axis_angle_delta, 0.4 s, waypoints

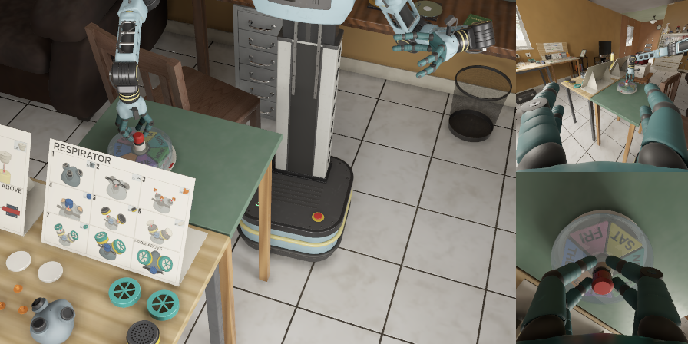R 483 -407 99, 1 0 -100, -67 74 -1, 11, tips 19 -14 129, 19 13 128, -19 22 131, -19 -21 131. L 290 349 397, 58 -81 -7, -81 -58 -2, 112, tips 19 66 131, 19 -66 131, -19 -66 131, -19 66 131. Base. Camera 1819 371 1451, -67 -20 -71, -28 96 0

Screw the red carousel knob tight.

right position: -0.4 2.0 0.0; rotation: 0.01 0.00 -1.00 63.1; gripper: 0.2; thumb: 0.0 0.3 -0.1; index: 0.0 -0.5 -0.2; middle: 0.0 -1.5 -0.5; ring: 0.0 1.4 -0.5
left position: 0.0 0.1 0.0; rotation: -0.65 -0.65 0.39 0.1
base: 0.0 0.0 0.0
